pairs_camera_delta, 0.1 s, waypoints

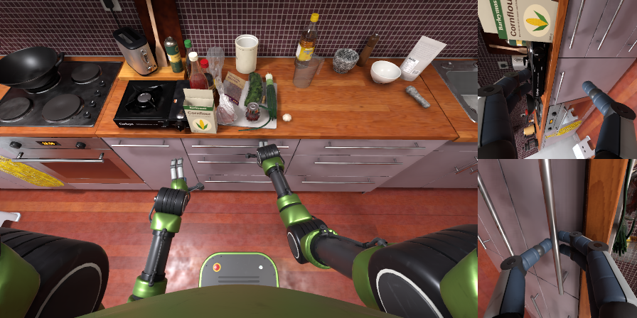R 116 -62 1031, 2 -48 88, 1 -88 -48, 6, tips 0 -15 145, 12 8 146, -12 8 146. L -224 47 804, -18 -58 79, 8 80 60, 79, tips 0 49 146, 12 -48 147, -12 -48 147. Base. Head 0 60. Camera 1682, 0 -50 -87

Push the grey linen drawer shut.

R: position x=-1 y=-6 z=+0 rotation rx=+0.0 ry=-0.1 rz=+0.0 grip=-6 thumb thumb_x=+0 thumb_y=+23 thumb_z=-11 index index_x=+0 index_y=-15 index_z=-7 middle middle_x=+0 middle_y=-15 middle_z=-7 | L: position x=+0 y=+0 z=+0 rotation rx=+0.0 ry=+0.1 rz=+0.2 grip=+1 thumb thumb_x=+0 thumb_y=+0 thumb_z=+0 index index_x=+0 index_y=-1 index_z=+0 middle middle_x=+0 middle_y=+0 middle_z=+0 | base forward=+0 left=+1 turn_left=+0.0 | head pan=+0.1 tilt=+0.0
